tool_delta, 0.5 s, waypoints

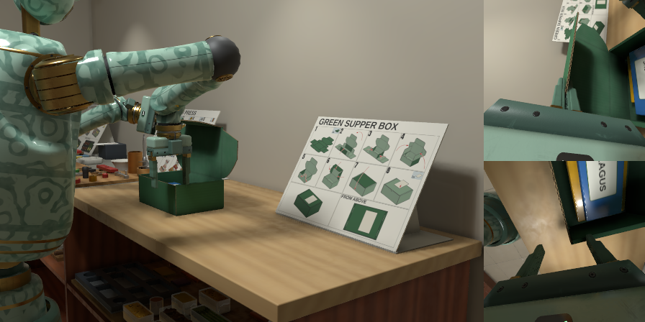R -189 230 1311, 1 100 1, 82 -2 57, 81. L -192 81 1529, 97 17 -16, -19 97 -14, 2. Base. Camera 327, 0 13 99, 100 0 0

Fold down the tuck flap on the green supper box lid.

R466541466510503527420 L500499485500500500520 B500500500
